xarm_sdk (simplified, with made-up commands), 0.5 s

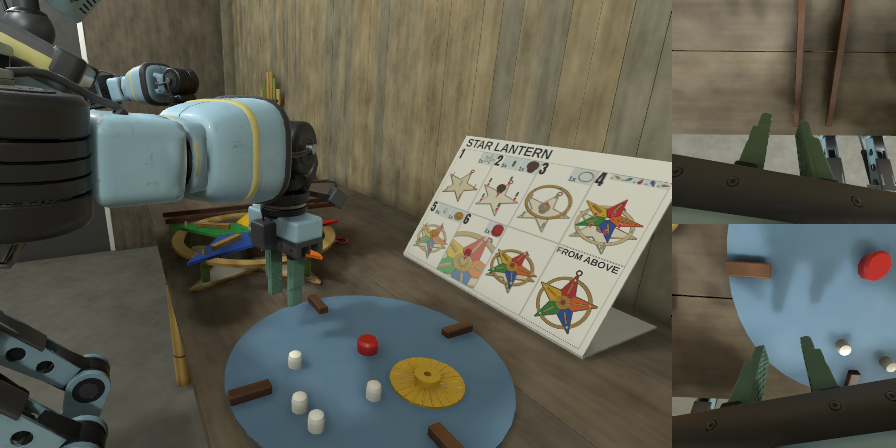R 439 -388 65, 0 -1 -100, 30 -95 1, 36. L 397 337 157, -1 0 -100, -20 -98 0, 28. Base. Camera 265 -899 338, 43 85 -30, 90 -44 3
right.set_servo_cartesian([439.0, -388.2, 64.9, 179.7, 0.4, 17.7])
right.set_gripper_position(281)
left.set_servo_cartesian([397.0, 337.3, 157.4, -179.9, 0.4, -11.7])
left.set_gripper_position(214)
base.move(0.0, 0.0, 0.0)

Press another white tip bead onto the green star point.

right.set_servo_cartesian([423.3, -472.8, 59.8, 179.9, 0.3, 12.2])
left.set_servo_cartesian([397.1, 337.2, 157.4, -179.9, 0.4, -11.7])
base.move(0.3, -0.2, 0.0)
